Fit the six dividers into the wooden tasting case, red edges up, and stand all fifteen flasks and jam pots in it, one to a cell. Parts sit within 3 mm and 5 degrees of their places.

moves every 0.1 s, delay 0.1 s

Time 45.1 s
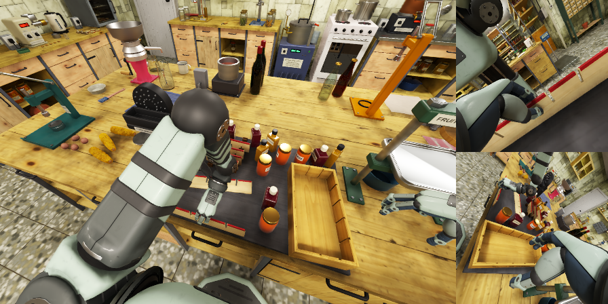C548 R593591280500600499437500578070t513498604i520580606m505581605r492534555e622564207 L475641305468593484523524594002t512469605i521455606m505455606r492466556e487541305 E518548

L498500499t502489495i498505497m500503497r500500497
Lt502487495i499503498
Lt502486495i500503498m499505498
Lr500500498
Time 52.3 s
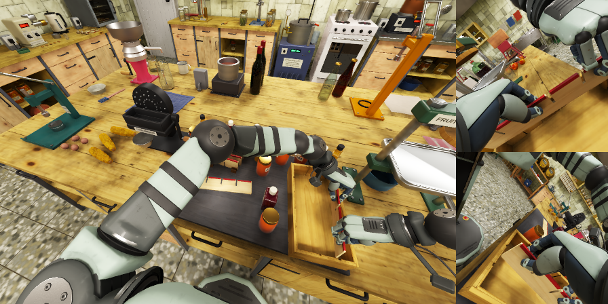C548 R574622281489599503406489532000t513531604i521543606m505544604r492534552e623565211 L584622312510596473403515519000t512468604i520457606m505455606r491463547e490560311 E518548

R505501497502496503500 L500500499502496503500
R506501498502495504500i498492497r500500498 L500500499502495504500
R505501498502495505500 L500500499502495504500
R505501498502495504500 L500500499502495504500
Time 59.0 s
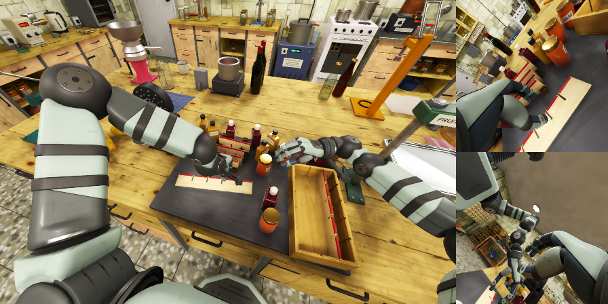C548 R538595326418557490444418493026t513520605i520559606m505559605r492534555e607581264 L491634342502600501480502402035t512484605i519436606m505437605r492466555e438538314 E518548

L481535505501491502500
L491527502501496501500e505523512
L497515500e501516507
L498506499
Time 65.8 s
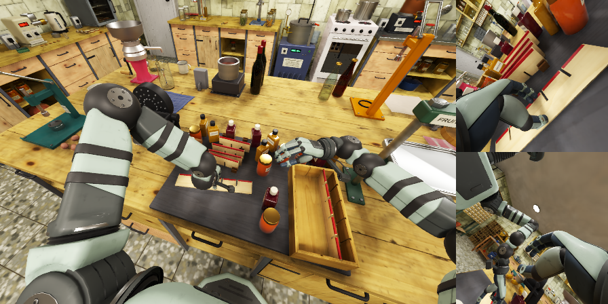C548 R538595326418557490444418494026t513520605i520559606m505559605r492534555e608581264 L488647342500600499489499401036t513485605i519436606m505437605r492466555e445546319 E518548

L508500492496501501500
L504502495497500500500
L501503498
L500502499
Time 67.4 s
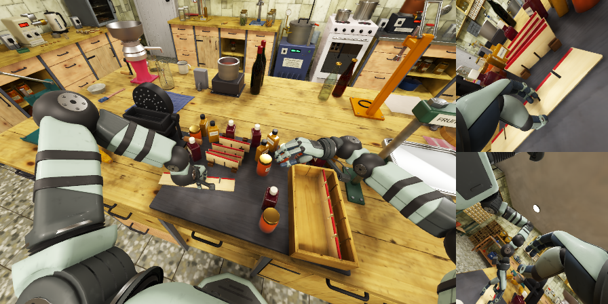C548 R538595326418557490444418493026t513520605i520559606m505559605r492534555e608581264 L469648344500600495488495401036t513485605i520437605m505437605r492466555e421548314 E518548

L477502502
L477502501
L476502501
L476502502
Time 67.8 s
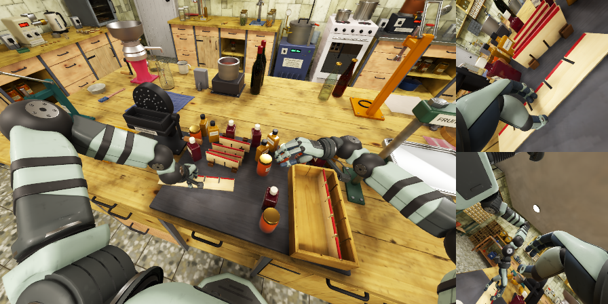C548 R538595326418557490444418493026t513520605i520559606m505559605r492534555e608581264 L460648345500600495488495401036t513485605i519437605m506436605r492466555e410549308 E518548

L476502502i500499500m499500500
L476502502
L477502502i501500500
L478502501
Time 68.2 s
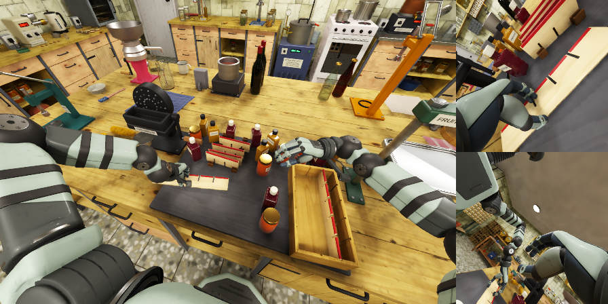C548 R538595326418557490444418493026t513520605i520559606m505559605r492534555e608581264 L450648346500600495488495401036t513485605i519437605m506437605r492466555e400553302 E518548

L481502501
L488502500i501499500m499500501
hold
hold
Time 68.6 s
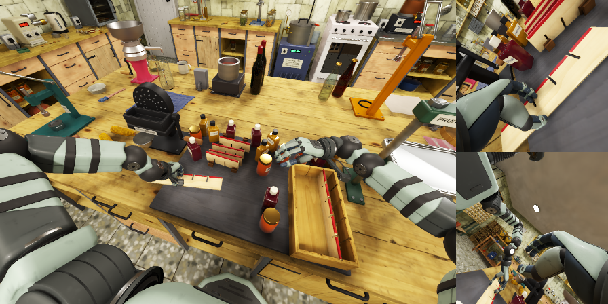C548 R538595326418557490444418493026t513520605i520559606m505559605r492534555e608581264 L446648347500600495488495401036t513485605i520437605m506437605r492466555e396554298 E518548

hold
L493502499
L488501500i500499501
L484501500e487511489
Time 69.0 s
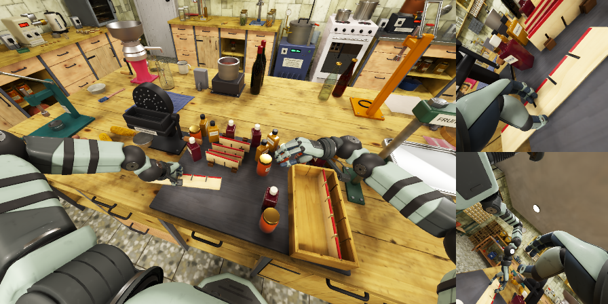C548 R538595326418557490444418493026t513520605i520559606m505559605r492534555e607581264 L444648347500600495488495401036t513485605i520437605m505437605r492466555e394555296 E518548

L484502500e487511488
L484502500m499499500
L484502500
L485502500
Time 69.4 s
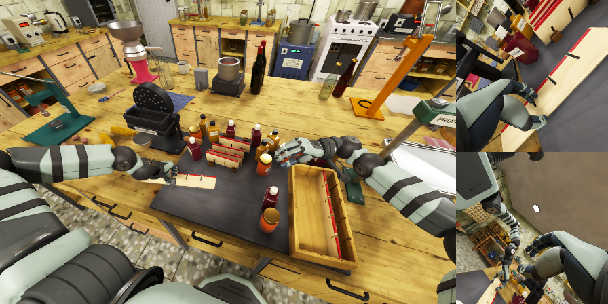C548 R538595326418557490444418493026t513520605i520559606m505559605r492534555e608581264 L438648348500600495488495401036t513485605i520436606m505437605r492466555e388560291 E518548

L486502499m499499500
hold
L495502498
hold
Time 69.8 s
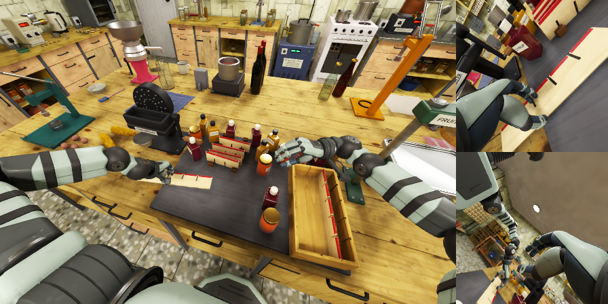C548 R538595326418557490444418493026t513520605i520559606m505559605r492534555e608581264 L436648348500600495488495401036t513485605i520436606m504436605r492466555e386563288 E518548

Li499500500
Li499500499m501500500
L499500498500500500500
L500497499t500501500i499498500m501498500
L500495499t500505500i500495500m500494500
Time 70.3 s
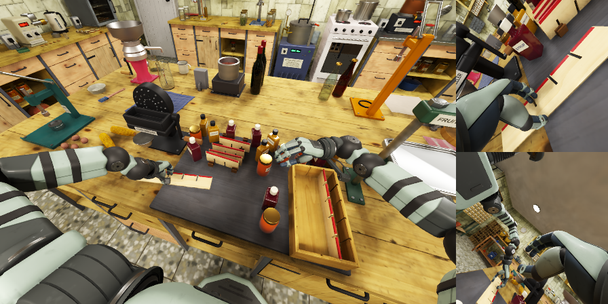C548 R538595326418557490444418494026t513520605i520559606m505559605r492534555e608581264 L435648348500600495488495401037t513485605i519436605m505436605r492466555e386563287 E518548

L500494499t500508500i500492500m500491500
L499496498t500511500i501490500m500490500
L496498499501500500500t500512500i500489500m500490500
L493499501502500500500t500511500i500489500m500490500
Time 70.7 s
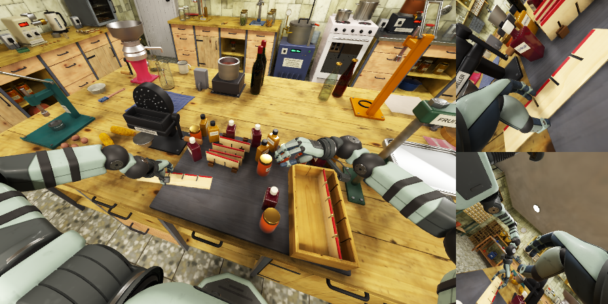C548 R538595326418557490444418494026t513520605i520559606m505559605r492534555e608581264 L435647349500600495488495401058t513495605i520425605m505425605r492466555e385563286 E518548

L491499502502500500500i500493500e496504494
L490499502503500500500e497499494
L490499502503501500500e497496493
L490499502503501500500e501490498
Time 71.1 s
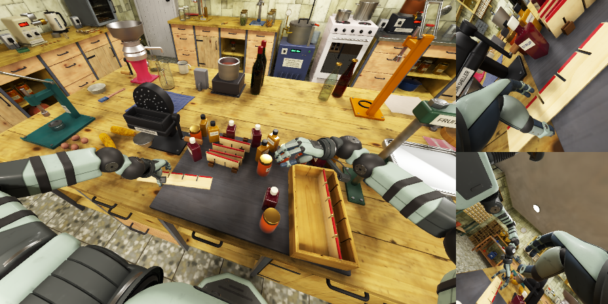C548 R538595326418557490444418494026t513520605i520559606m505559605r492534555e608581264 L431647350501600499487499401072t513503605i520418605m505418605r492466555e384564283 E518548

L491499502503500500500e504484501
L493499501502500500500e504487502
L496499500e503492502
L498499499501500500500e501496501
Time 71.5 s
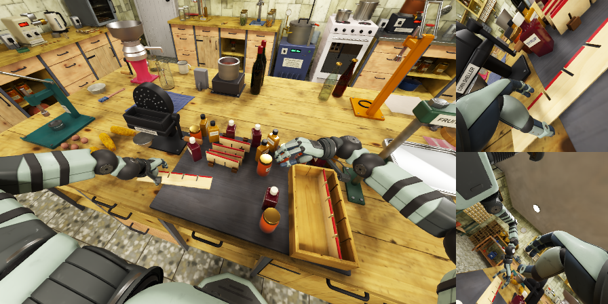C548 R538595326418557490444418494026t513520605i520559606m505559605r492534555e608581264 L428647352501600502487502401072t513503605i520418605m505418605r492466555e385557283 E518548

L499500498
L500503498
L500507498e501504504
L500508499e502502505
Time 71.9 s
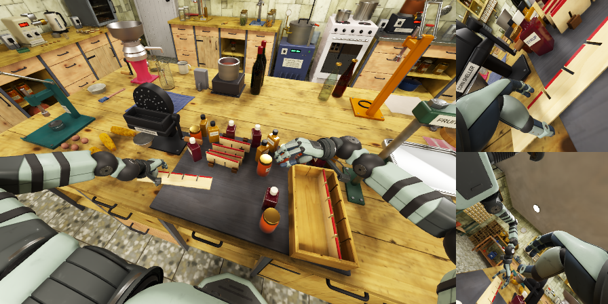C548 R538595326418557490444418494026t513520605i520559606m505559605r492534555e608581264 L428649352500600502487502401072t513503605i520418605m505418605r492466555e386558284 E518548

L500507499e502503505
L500505499e503502506
L501503498e503499505
L501501498e502498503
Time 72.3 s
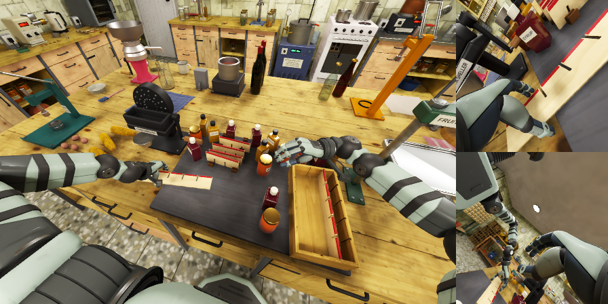C548 R538595326418557490444418494026t513520605i520559606m505559605r492534555e608581264 L428652352500600502487502401072t513503605i520418605m505418605r492466555e387558286 E518548

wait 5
L500499498
hold
hold
Lt500499500i500502500m500502500
Lt500496500i500505500m500505500
Lt500496500i500505500
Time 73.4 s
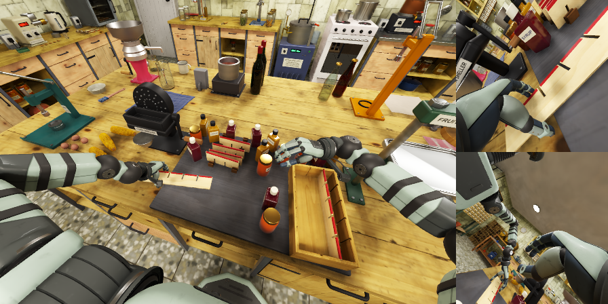C548 R538595326418557490444418494026t513520605i520559606m505559605r492534555e608581264 L428652352501600503487503401069t513502605i520420605m505420605r492466555e387557286 E518548

Lt500496500i500505500m500505500
Lt500496500i500505500m500505500
Lt500496500i500505500m500505500
Lt500496500i500505500m500505500
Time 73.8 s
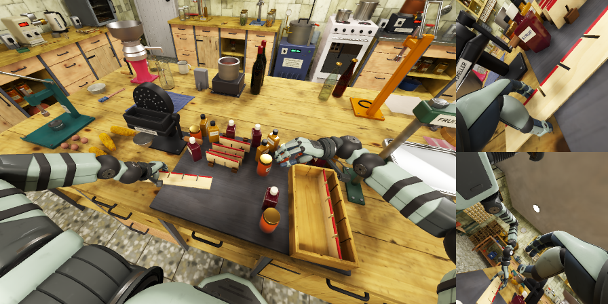C548 R538595326418557490444418494026t513520605i520559606m505559605r492534555e608581264 L428652352500600503487503401058t513497605i520426605m505426605r492466555e387557286 E518548

Lt500501500i500501500m500505500
Lt500497500i500502500m500501500
Lt500490500i500504500m500503499r500500498
Lt500483500i500507500m500505499
Lr500500497
Lt501485499i499509500m500508499
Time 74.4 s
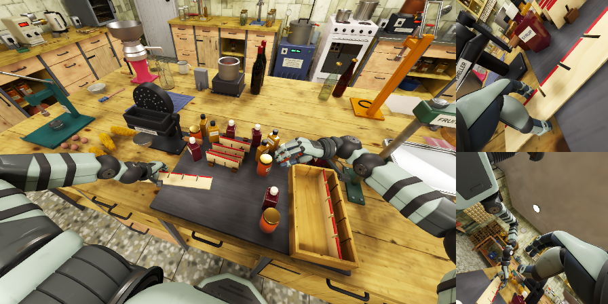C548 R538595326418557490444418494026t513520605i520559606m505559605r492534555e608581264 L428652352500600503487503401049t512491605i520429605m505431605r492466553e387557286 E518548

Lt501488498i499511499m500506499r500500498
Li499512499m500505499r500500498
Lt502487498i499512499r500500498
Lt502486499i499510500m500503500r500500498
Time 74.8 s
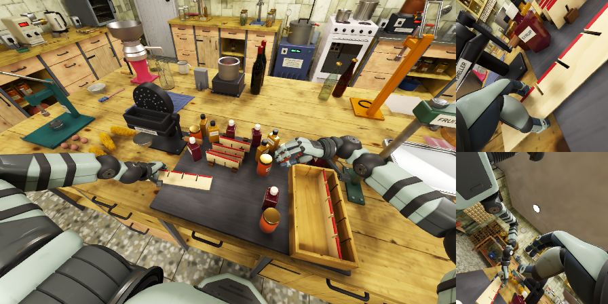C548 R538595326418557490444418494026t513520605i520559606m505559605r492534555e608581264 L428652352501600503487503401046t512492604i520431605m505436604r492466550e387557286 E518548

L500498498
L500495498m500502500r500499498
L500492498e505489503
L501490498e507485504
L502489498e508484504
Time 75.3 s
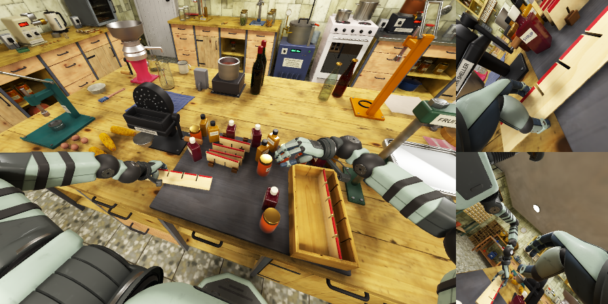C548 R538595326418557490444418494026t513520605i520559606m505559605r492534555e608581264 L428650351500600503487503401046t512492604i520431605m505436604r492465549e389553287 E518548

L503485498r500499499e511479504
L505481497e514474504
L505482497e514477503
L504485497e511482501
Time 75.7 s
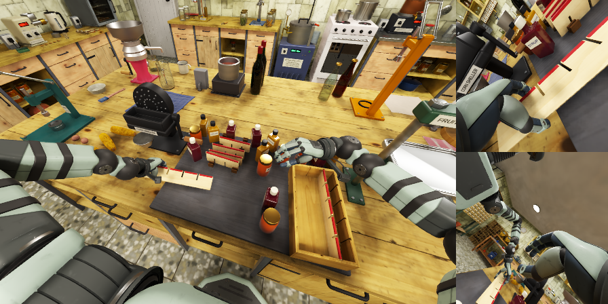C548 R538595326418557490444418494026t513520605i520559606m505559605r492534555e608581264 L429643351500600503487503401046t512492604i520431605m505436604r492465548e394543288 E518548

L502491498
hold
hold
hold
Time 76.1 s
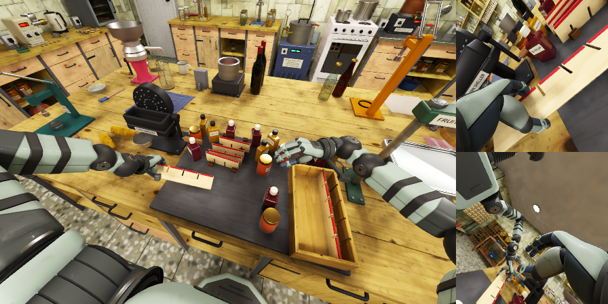C548 R538595326418557490444418494026t513520605i520559606m505559605r492534555e608581264 L430640351500600503487503401046t512492604i520431605m505437604r492464548e395541288 E518548

hold
L505495497501502499500e506494502
L510490496502504498500e510487502
L514487495503505497500e511485501
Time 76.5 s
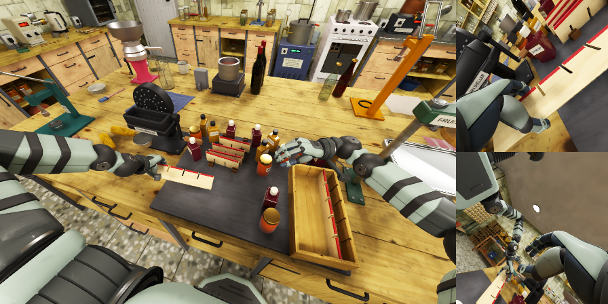C548 R538595326418557490444418494026t513520605i520559606m505559605r492534555e608581264 L432639350502600504484504401046t512492604i520431605m505437604r492464548e397538288 E518548

L517486495503506496500e511486500
L518486495503507495500e511487500
L517486496503507495500e511488501
L517486496503507496500e510489501
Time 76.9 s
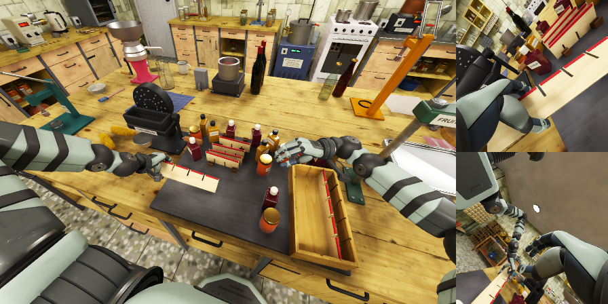C548 R538595326418557490444418494026t513520605i520559606m505559605r492534555e608581264 L438634349508599508476509403045t512492604i520431605m505437604r492464548e402531287 E518548

L516487495503506496500e510491501
L515489495503505496500e508493501
L512492496503504497500e506496502
L506495498502503498500
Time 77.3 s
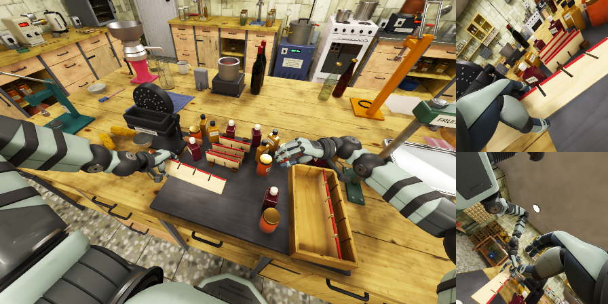C548 R538595326418557490444418494026t513520605i520559606m505559605r492534555e608581264 L445629347514598511468515406045t512492604i520431605m505437604r492464548e405528287 E518548

hold
L500499499t503486499m500501500r500499499
hold
L501499498
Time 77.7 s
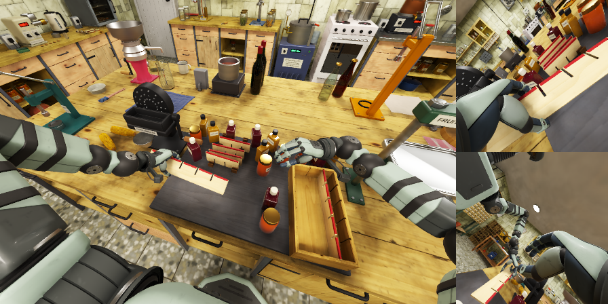C548 R538595326418557490444418494026t513520605i520559606m505559605r492534555e608581264 L446628347516598512467517407045t513492605i520431605m505438604r492464547e405528287 E518548

R498498499500499500500 L506496498500503499500e508496504
R495497500500498500500 L512492497500506498500e515491506
R495497501500497500500 L518488496501508496500e520489507
R496497500500497500500 L522486496501511495500e523489508
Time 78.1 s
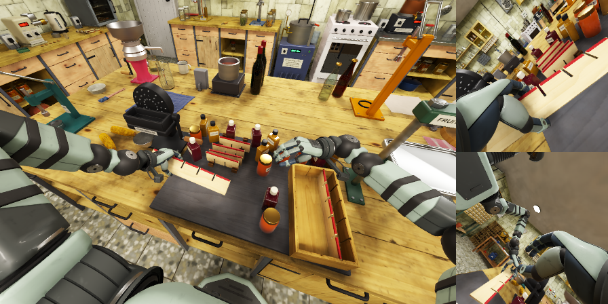C548 R537594326418557488444418492026t513520605i520559606m505559605r492534555e606581266 L450626347518598511461517409045t513492605i520431605m505438604r492464547e411525289 E518548

R496497499501497500500 L524485496501512495500e520491507
R495497499501497500500 L525485495500512495500
R495497500500498500500 L525486495500512495500
R495497500500498500500 L525486496501512494500
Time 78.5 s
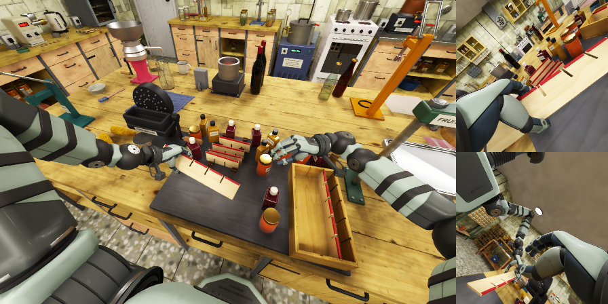C548 R534593327419557485444418490026t513520605i520559606m505559605r492534555e604581268 L461620345527596507447521418045t513492605i520431605m505438604r492464547e416522290 E518548

L525487496501512494500
L525488496501512495500
L525489496501512495500
L525489496501512495500
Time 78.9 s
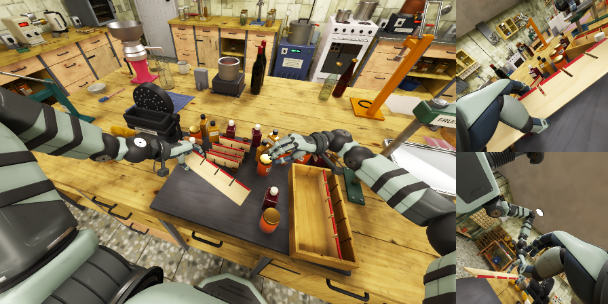C548 R534593327419557484444418489026t513520605i520559606m505559605r492534555e603581269 L474614343536593502433528431045t513492605i520431605m505438604r492464547e417523292 E518548

L525489495500512495500
L525490496500512494500
L525491496501512494500
L525492496501511495500
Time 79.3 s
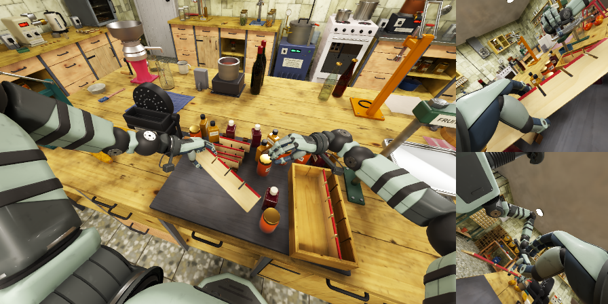C548 R534593327419557484444418489026t513520605i520559606m505559605r492534555e603581269 L483610342543590496425533442045t513492605i520431605m505438604r492464547e418525296 E518548

L525492496501511495500
L526492496501512495500
L526493496501512495500e505513515
L525494496500512495500e505514516
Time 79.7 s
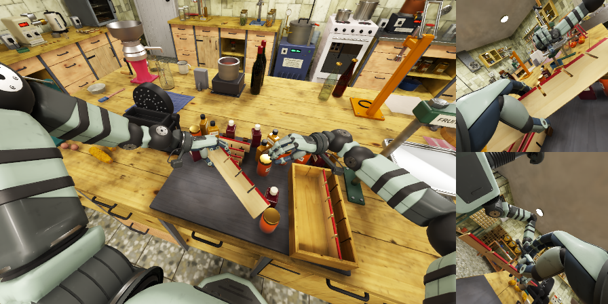C548 R534593327419557484444418489026t513520605i520559606m505559605r492534555e603581269 L495607340548587489419539457045t513492605i520431605m505438604r492464547e421529301 E518548

L524495496500512494500
L525496495501512494500
L525497495501512495500
L525497496501511495500
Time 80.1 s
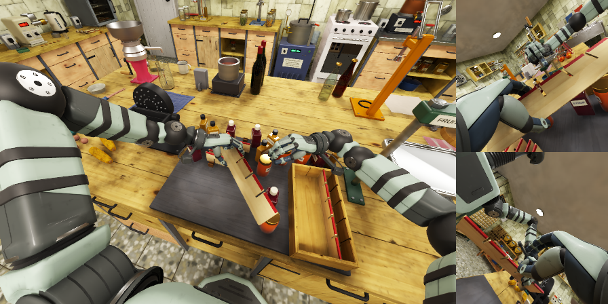C549 R534593327419557484444418489026t513520605i520559606m505559605r492534555e603581269 L506605339552583481416546473045t513492605i520431605m505438604r492464547e426534308 E518548

L520498497501509496500
L514499497500507497500
L507499497
L502499498
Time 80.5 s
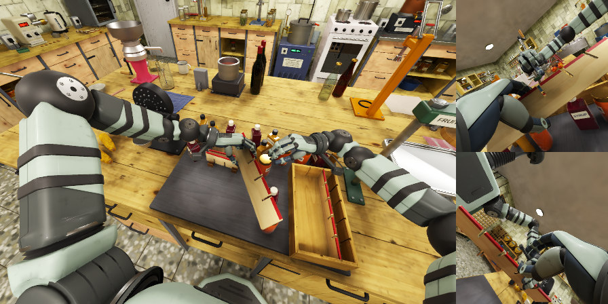C549 R533593327419557484444418489026t513520605i520559606m505559605r492534555e603581269 L514605338553581474415551484045t513492605i520431605m505438604r492464547e430538312 E518548

hold
hold
hold
hold
R500499498 L499499500
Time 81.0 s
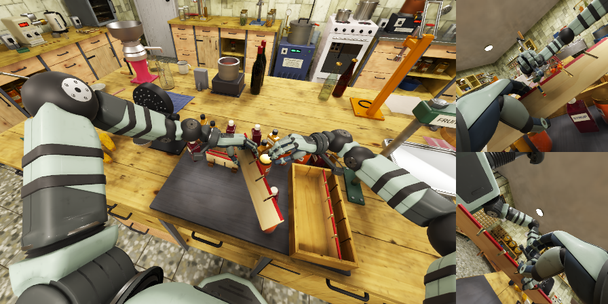C549 R534593327419557484444418489026t513520605i520559606m505559605r492534555e603581269 L514605338553581475415551484045t513492605i520431605m505438604r492464547e430538312 E518548

R501499498 L499499500
hold
L500500499
hold
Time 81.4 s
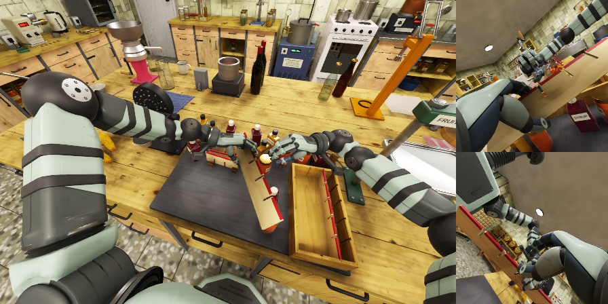C548 R534593327419557484444418489026t513520605i520559606m505559605r492534555e604581269 L514605338553581475415551484045t513492605i520431605m505438604r492464547e430538312 E518548

hold
R493503497
R487508496500499499500
R483510496499499499500
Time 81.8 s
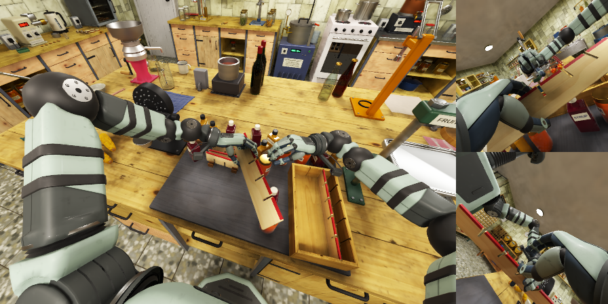C548 R531595326420557483444418489026t513520605i520559606m505559605r492534555e603581269 L514605338553581475415551484045t513492605i520431605m505438604r492464547e430538312 E518548

R482510495t500503500i500498500m500498500
R483511495t500506500i500494500m500495500
R485510495t500506500
R486509495t500505500i500494500m500495500
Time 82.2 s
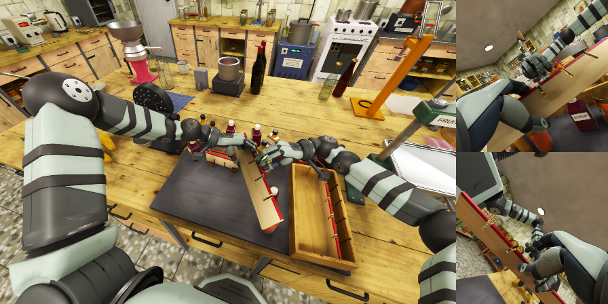C549 R524600325420557483444418489018t513524605i520554606m505555605r492534555e601582271 L514605338553581475415551484045t513492605i520431605m505438604r492464547e430538312 E518548

R488508496t500505500i500494500m500495500
R493504497t500505500i500494500m500495500
Rt500505500i500494500m500495500
Rt500505500i500494500m500495500
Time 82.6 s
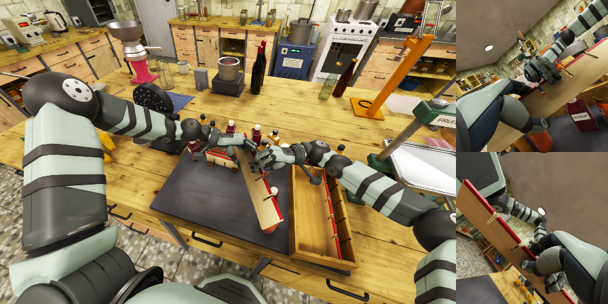C549 R521602324420557483444418489006t513530605i520548606m505549605r492534555e600583272 L514605338553581475415551484045t513492605i520431605m505438604r492464547e430538312 E518548

Rt500505500i500494500m500495500
Rt500503500m500495500
Rt500503499m500499500
Rt500508497i499495498m500498498r500500499
Rt501513495i498494497m500497497r500500497
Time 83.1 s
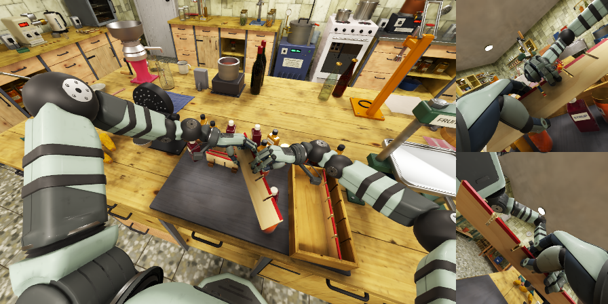C549 R521602324420557483444418489001t513531605i520544606m505545606r492534555e600583272 L514605338553581475415551484045t513492605i520431605m505438604r492464547e430538312 E518548

Rt501514495i498493497m500496497
hold
Rr500500498
Rr500500498
hold
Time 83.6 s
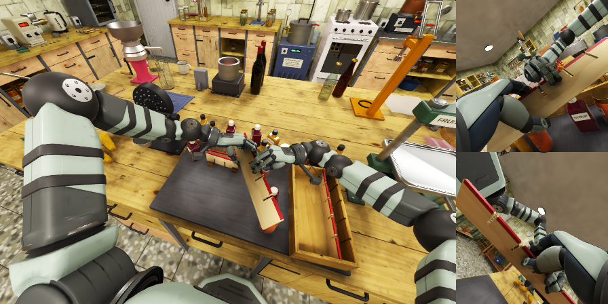C549 R521602324420557483444418489000t513533605i520545606m506545605r492534550e600583272 L514605338553581475415551484045t513492605i520431605m505438604r492464547e430538312 E518548

Rr500500498
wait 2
Rr500501498 Lt501493500i499505500
Lt499500500i500501500
Lt500501500i500499500m500499500
hold
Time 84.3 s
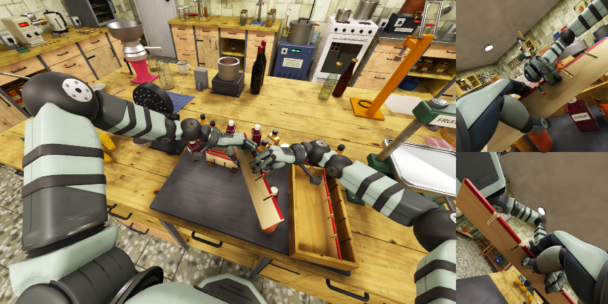C549 R521602324420557483444418489000t513533605i520545606m506545605r492535548e600583272 L514605338553581475415551484048t513494605i520429605m505438604r492464547e430538312 E518548

Rt502512495r500501499 Lt501500500i500499500m500498500
Lt500501500i500499500m500498500
Lt500505500i500495500m500494500
Lt500508500i500491500m500487501r500501504
Lt500509500i500489500m500485501
